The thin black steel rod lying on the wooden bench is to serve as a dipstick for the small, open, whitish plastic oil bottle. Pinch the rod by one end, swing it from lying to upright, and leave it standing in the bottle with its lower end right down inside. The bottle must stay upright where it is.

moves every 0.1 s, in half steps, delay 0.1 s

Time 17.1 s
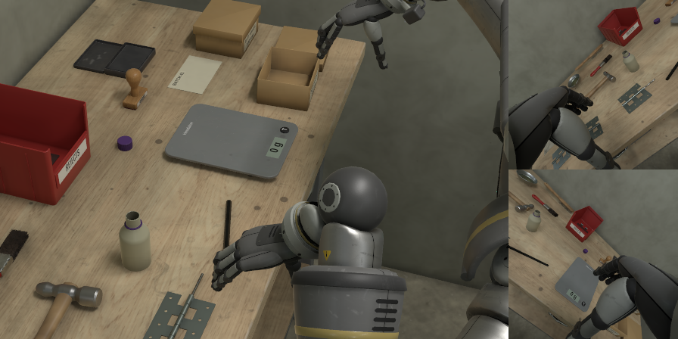C540 R544682532500600500405500530081t513490603i518589604m503590605r489590602l476588586e599673589 L508695424500600500595500470080t513510603i518411604m503410605r489410602l476412586e534704358

hold
Rm500499500
Ri498500500m500484499r500491501l500498501
Ri496500500m500463488r500464495l502480506
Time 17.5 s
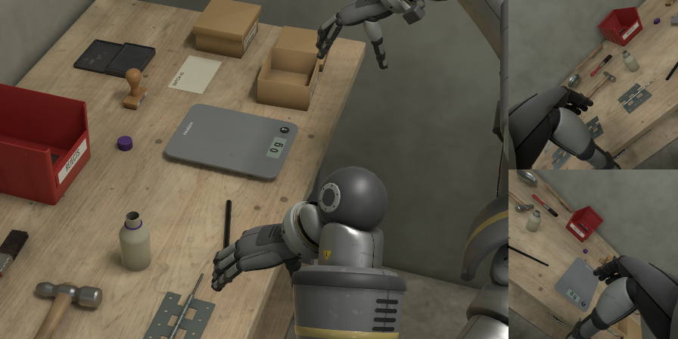C540 R544682532500600500405500530081t513490603i517589604m503585605r489588602l476587586e599673589 L508695424500600500595500470080t513510603i518411604m503410605r489410602l476412586e534704358

Ri496500500m501453468r502447473l505455497
Ri497500500m502465463r502457456l506449473
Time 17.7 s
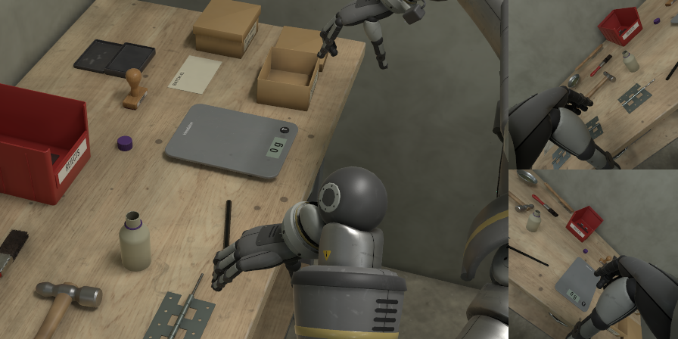C540 R544682532500600500405500530068t513490603i514589604m504552592r489553596l478565591e599673589 L508695424500600500595500470080t513510603i518411604m503410605r489410602l476412586e534704358

Rm501485473l503468461
Rl502490471
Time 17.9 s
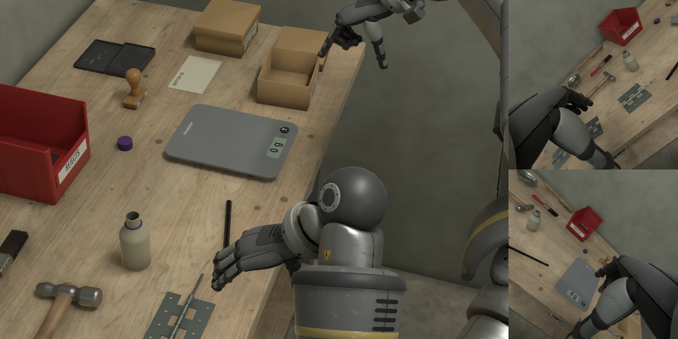C540 R544682532500600500405500530061t513490603i513589604m505537569r491533563l482532565e599673589 L508695424500600500595500470080t513510603i518411604m503410605r489410602l476412586e534704358

Rm500499495l500500486
Rm500500496r500501496l501501495
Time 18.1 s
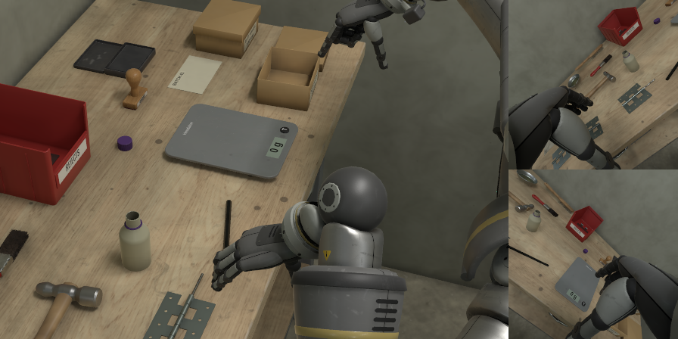C540 R544682532500600500405500530061t513489603i513589604m505537565r491533559l482532553e599673589 L508695424500600500595500470080t513510603i518411604m503410605r489410602l476412586e534704358

R491500499500498500500t500503501i500497501
R478500496500496500500t500507501i500493501e494490498
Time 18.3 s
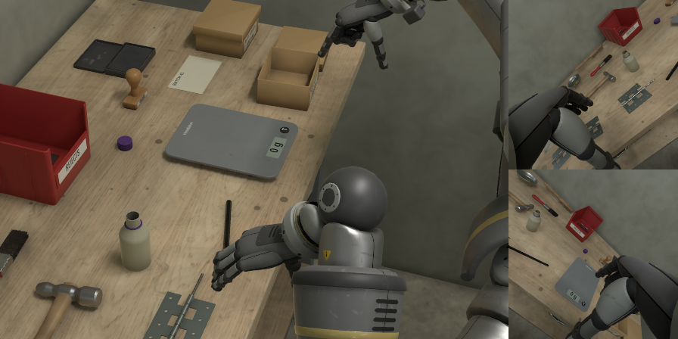C540 R544682532500600500405500530060t513490603i513588604m505537562r491534557l482533551e599673589 L508695424500600500595500470080t513510603i518411604m503410605r489410602l476412586e534704358

R456502493500494500500t500509499i500491498r500500499e480488493
R431502490500490500500t500510494i500490493e459498488
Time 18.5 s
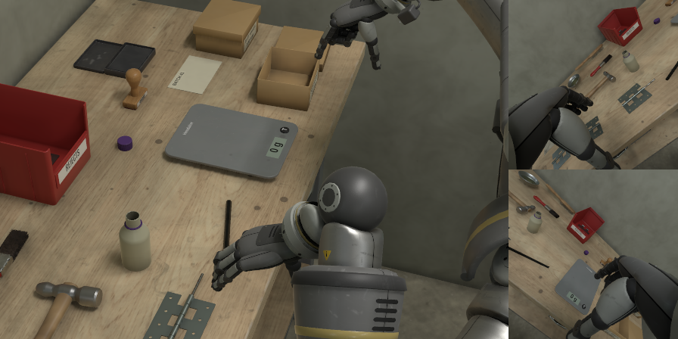C540 R539682531500600500404500528050t513496604i513581605m505537562r491534556l482533550e597672588 L508695424500600500595500470080t513510603i518411604m503410605r489410602l476412586e534704358

R413510487500486500500t500511489i500491489e444508482
R404518485500484500500t500511488i500491489e441514480
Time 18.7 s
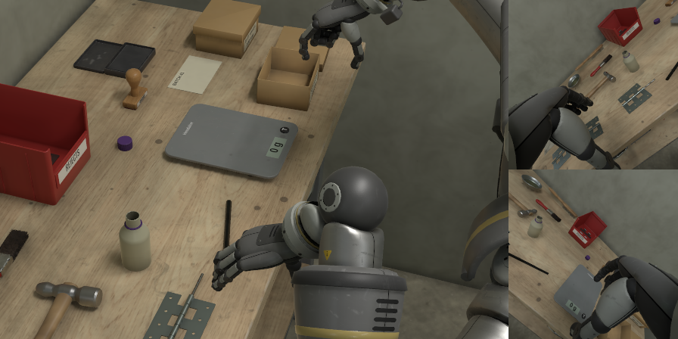C540 R530683530500600500403500523039t513503599i513574598m505537562r491534556l482533550e591672586 L508695424500600500595500470080t513510603i518411604m503410605r489410602l476412586e534704358

R404528485500484500500t500510491i500491493e446520479
R409540486499484502500t501510496i501490497e454524479
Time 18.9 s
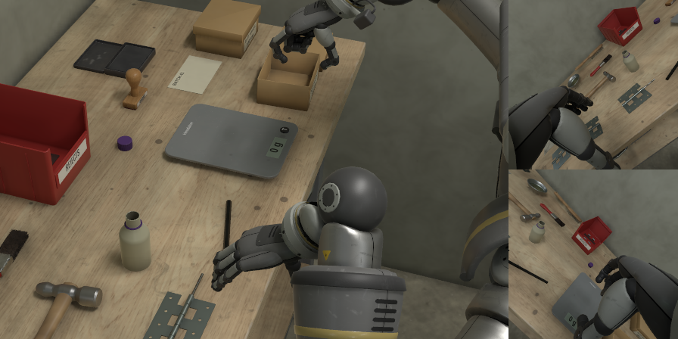C540 R520685528501600500401501517030t513510592i513568592m505537562r491534556l482533550e585674584 L508695424500600500595500470080t513510603i518411604m503410605r489410602l476412586e534704358

R418556488500484503500t501510499i501490500
R427570489502484501500t501510500i500495500
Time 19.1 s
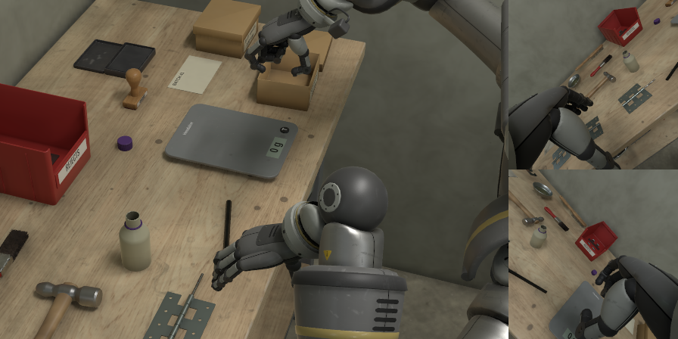C540 R511691527500600500401500511021t514516591i514562592m505537562r491534556l482533550e581677582 L508695424500600500595500470080t513510603i518411604m503410605r489410602l476412586e534704358

R439580493500486500500i501495500
R453588493499490502500t500500499i501497499r500500499
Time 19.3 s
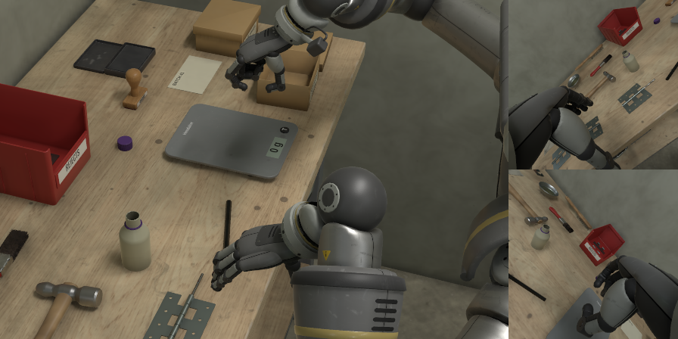C540 R504700526501600500400501505014t514522591i514559592m505537562r491534556l482533550e578682580 L508695424500600500595500470080t513510603i518411604m503410605r489410602l476412586e534704358

R465594494499494502500t500503498i502489496m501500498r500500498l500500498
R470598493t500496500i500498500m501500500r500500499l500499500
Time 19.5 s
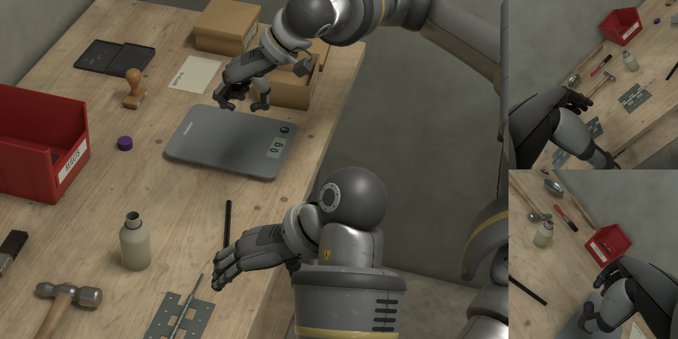C540 R500710525500600500400500503012t514522590i515555590m505537562r491534555l482533550e577687580 L508694424500600500595500470080t513510603i518411604m503410605r489410602l476412586e534704358

R478600496500498500500t500499500m500500501
R484598498t500501500i500500501l500500501
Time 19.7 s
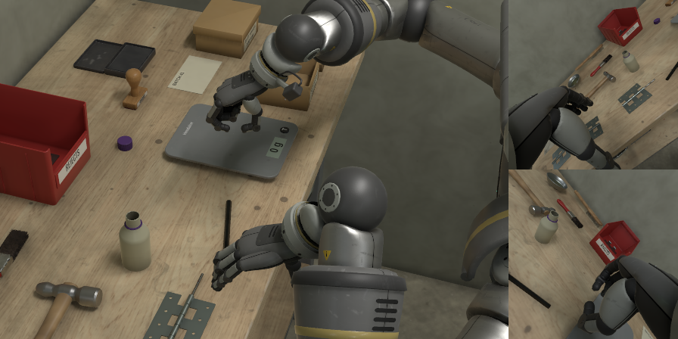C540 R497720525501600500400501502013t514520590i515554591m506537562r491534555l482532550e577692579 L508695424500600500595500470080t513510603i518411604m503410605r489410602l476412586e534704358

R491590499t501511497i502491496m500500498r500501498l500501498
R496578499t500501500i500501500m500499500r500500501l500501500
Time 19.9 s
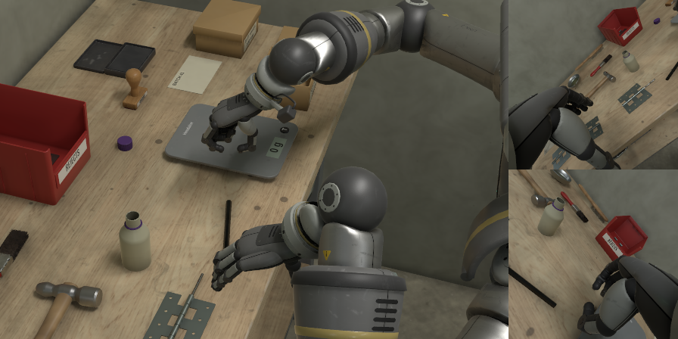C540 R496730525501600500400501502008t514524590i516552590m505537562r491534555l482533550e577697578 L508695424500600500595500470080t513510603i518411604m503410605r489410602l476412586e534704358

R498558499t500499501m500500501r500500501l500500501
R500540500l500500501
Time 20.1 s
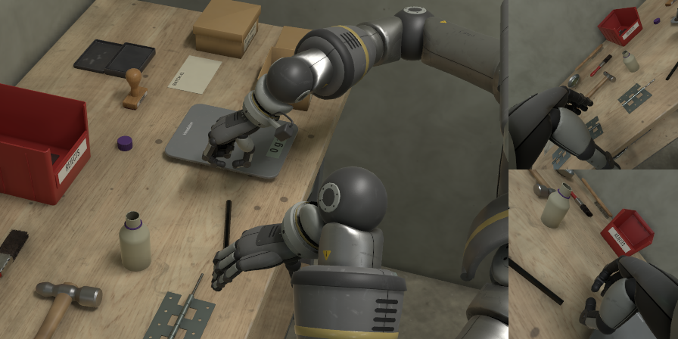C540 R496737525501600500400501502008t514524590i515553591m505536562r492534555l482533550e578700578 L508695424500600500595500470080t513510603i518411604m503410605r489410602l476412586e534704358

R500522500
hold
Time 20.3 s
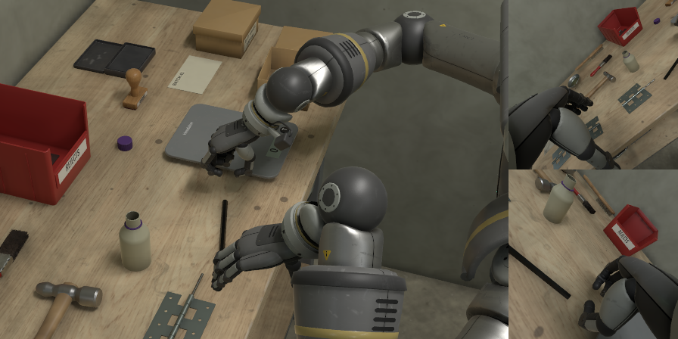C540 R496740525500600500400500502010t514523590i515556591m505537563r492534556l482533550e578701578 L508695424500600500595500470080t513510603i518411604m503410605r489410602l476412586e534704358

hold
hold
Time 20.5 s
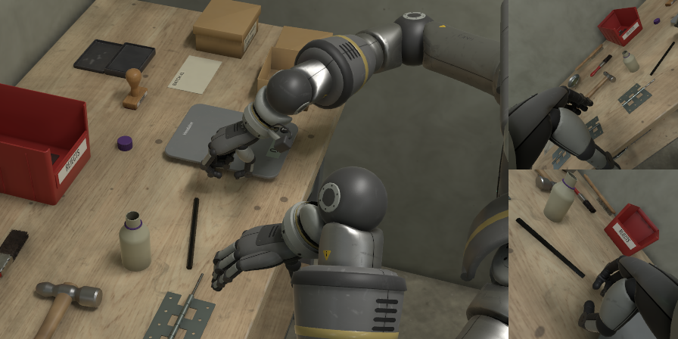C540 R496740525500600500400500502010t514523591i515556591m505537563r492534556l482533550e578701578 L508695424500600500595500470080t513510603i518411604m503410605r489410602l476412586e534704358

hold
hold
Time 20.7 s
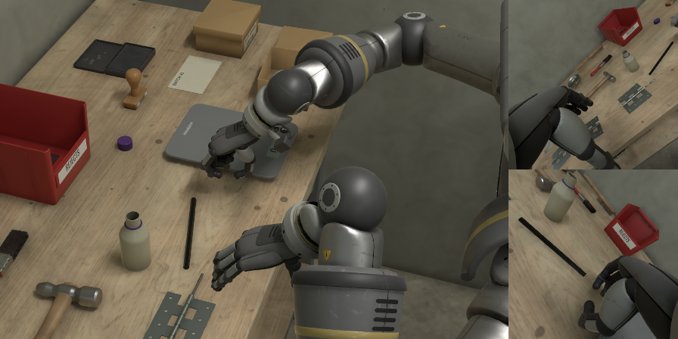C540 R496740525500600500400500502011t514523591i515556591m505537563r492534556l482533550e578701578 L508695424500600500595500470080t513510603i518411604m503410605r489410602l476412586e534704358

R497500500
R488502496
R473506490
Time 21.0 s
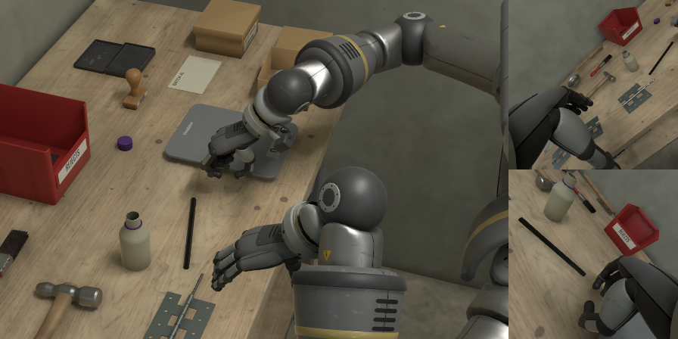C540 R495740525500600500400500502011t514523591i515556591m505537563r492534556l482533550e577701577 L508695424500600500595500470080t513510603i518411604m503410605r489410602l476412586e534704358

R452516485
R437524482
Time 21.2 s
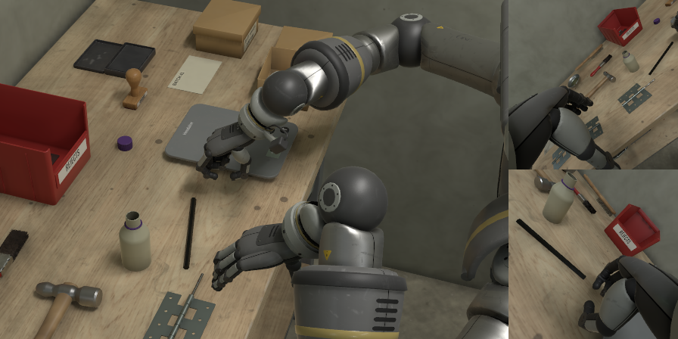C540 R491741523500600500400500502011t514523591i515556591m505537563r492534556l482533550e574702574 L508695424500600500595500470080t513510603i518411604m503410605r489410602l476412586e534704358

R444534482
R458540487
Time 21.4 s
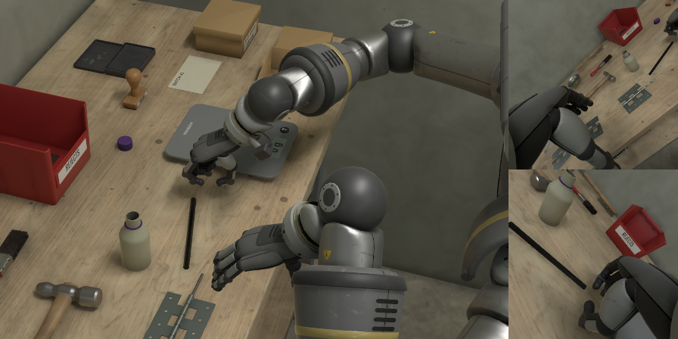C540 R483745521501600500400501502011t514523591i515556591m505537563r492534556l482533550e569703570 L508695424500600500595500470080t513510603i518411604m503410605r489410602l476412586e534704358

R477536494
R492528497
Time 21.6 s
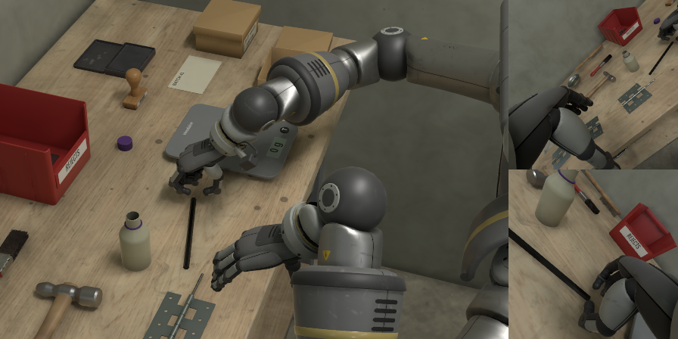C540 R481748520501600500400501502011t514523591i515556591m505537563r492534556l482533550e567705568 L508695424500600500595500470080t513510603i518411604m503410605r489410602l476412586e534704358

R500520500
R500512500
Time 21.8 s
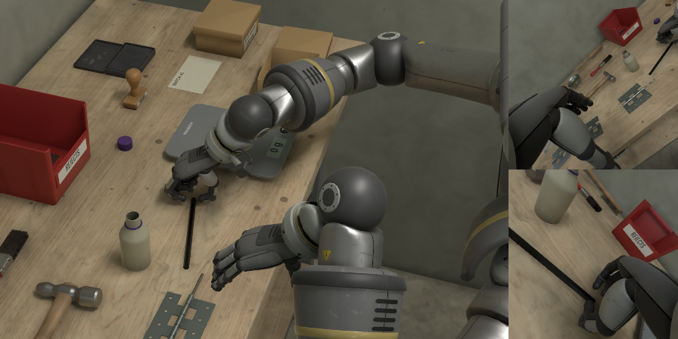C540 R480751520501600500400501502011t514523591i515556591m505537563r492534556l482533550e567706568 L508695424500600500595500470080t513510603i518411604m503410605r489410602l476412586e534704358

R500506500
hold
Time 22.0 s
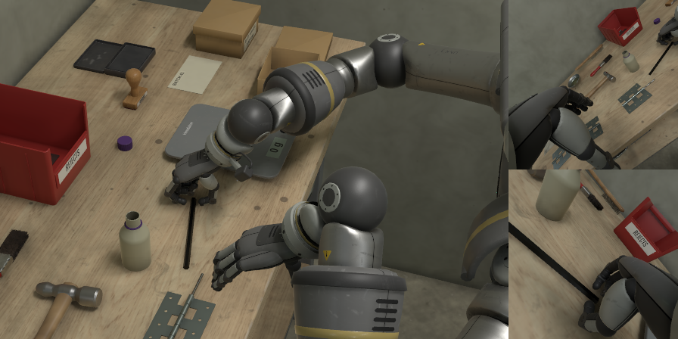C540 R480752520500600500400500502011t514523591i515556591m505537563r492534556l482533550e567707568 L508695424500600500595500470080t513510603i518411604m503410605r489410602l476412586e534704358

hold
R500502500t500502500i499499500
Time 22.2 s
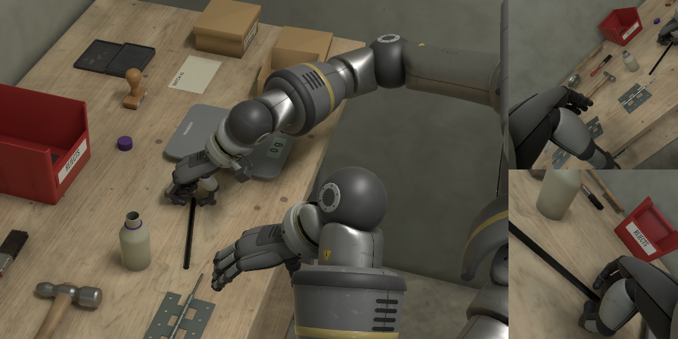C540 R480752520500600500400500502010t514523591i515556591m505537563r492534556l482533550e567707568 L508695424500600500595500470080t513510603i518411604m503410605r489410602l476412586e534704358

R500504500t500505500i500496501
hold
Ri500496501
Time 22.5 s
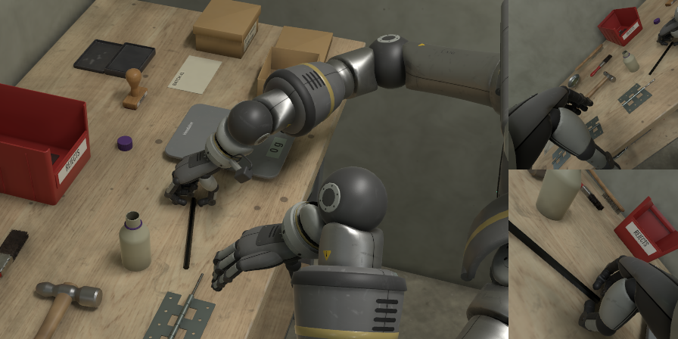C540 R480752520500600500400500502007t514526591i515554591m505537563r492534556l482533550e567707568 L508695424500600500595500470080t513510603i518411604m503410605r489410602l476412586e534704358

Ri500495500
Rt500501500
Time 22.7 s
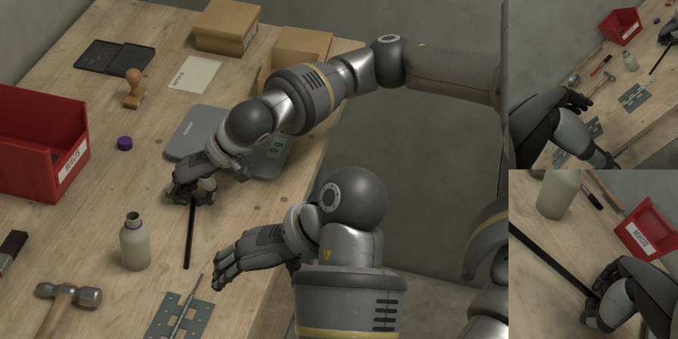C540 R480752520500600500400500502004t514528591i515552591m505537563r492534556l482533550e567707568 L508695424500600500595500470080t513510603i518411604m503410605r489410602l476412586e534704358

Rt500501500i500495500
Rt500503500i500496501
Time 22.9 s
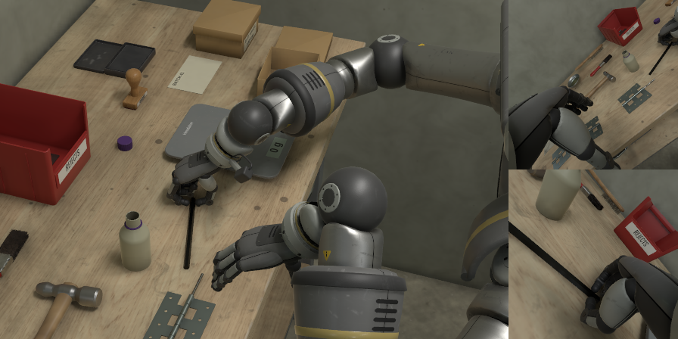C540 R480752520500600500400500502002t514528590i515549591m505537563r492534556l482533550e567707568 L508695424500600500595500470080t513510603i518411604m503410605r489410602l476412586e534704358

Ri500500501
Rt500501499i500499499m500500499
